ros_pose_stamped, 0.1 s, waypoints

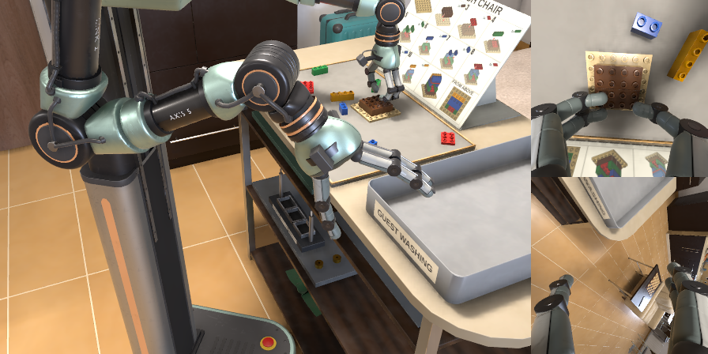R 418 -241 243, 63 -1 -77, 77 9 63, 126, tips 0 -75 146, 12 74 147, -12 74 147. L 379 468 47, 0 0 -100, -62 78 0, 30, tips 0 25 129, 12 -22 130, -12 -22 130. Base. Camera 434 -827 712, -23 78 -59, 97 26 -3
right_pose: {position: {x: 0.4184, y: -0.2410, z: 0.2430}, orientation: {x: 0.637, y: 0.694, z: 0.225, w: 0.251}}
right_gripper: {position: 0.1261}
right_thumb: {thumb_x: 0.0000, thumb_y: -0.0749, thumb_z: 0.1456}
right_index: {index_x: 0.0115, index_y: 0.0737, index_z: 0.1467}
right_middle: {middle_x: -0.0115, middle_y: 0.0737, middle_z: 0.1467}
left_pose: {position: {x: 0.3788, y: 0.4682, z: 0.0473}, orientation: {x: 0.331, y: -0.944, z: 0.000, w: 0.002}}
left_gripper: {position: 0.0304}
left_thumb: {thumb_x: 0.0000, thumb_y: 0.0250, thumb_z: 0.1288}
left_index: {index_x: 0.0115, index_y: -0.0225, index_z: 0.1303}
left_middle: {middle_x: -0.0115, middle_y: -0.0225, middle_z: 0.1304}
base: {forward: 0.0000, left: 0.0000, turn_left: 0.000}

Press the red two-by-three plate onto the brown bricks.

right_pose: {position: {x: 0.4196, y: -0.2402, z: 0.2423}, orientation: {x: 0.637, y: 0.694, z: 0.225, w: 0.250}}
right_index: {index_x: 0.0115, index_y: 0.0736, index_z: 0.1468}
right_middle: {middle_x: -0.0115, middle_y: 0.0736, middle_z: 0.1468}
left_pose: {position: {x: 0.3799, y: 0.4691, z: 0.0466}, orientation: {x: 0.327, y: -0.945, z: 0.004, w: -0.004}}
left_gripper: {position: 0.0335}
left_thumb: {thumb_x: 0.0000, thumb_y: 0.0257, thumb_z: 0.1293}
left_index: {index_x: 0.0115, index_y: -0.0250, index_z: 0.1308}
left_middle: {middle_x: -0.0115, middle_y: -0.0250, middle_z: 0.1309}
base: {forward: -0.0001, left: 0.0001, turn_left: 0.000}
